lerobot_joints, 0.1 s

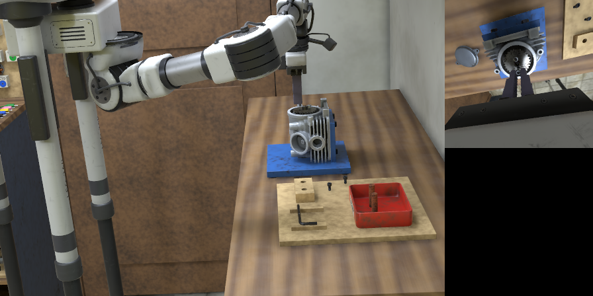R joints 33 103 -80 114 105 -93 82, 633 189 169, 0 0 -100, 1 -100 0, 9. Torso joints 647. Base. Camera 628 -1573 657, -10 94 -32, 99 8 -8
{"j1.pos": 33.2, "j2.pos": 102.5, "j3.pos": -80.3, "j4.pos": 114.1, "j5.pos": 105.4, "j6.pos": -93.3, "j7.pos": 81.9, "grip.pos": 8, "t1.pos": 646.9, "forward.pos": 0.0, "left.pos": 0.0, "turn_left.pos": 0.0}

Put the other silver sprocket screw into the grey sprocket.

{"j1.pos": 33.2, "j2.pos": 102.4, "j3.pos": -80.5, "j4.pos": 114.2, "j5.pos": 105.2, "j6.pos": -93.2, "j7.pos": 81.9, "grip.pos": 7, "t1.pos": 646.9, "forward.pos": 0.0, "left.pos": 0.0, "turn_left.pos": 0.0}
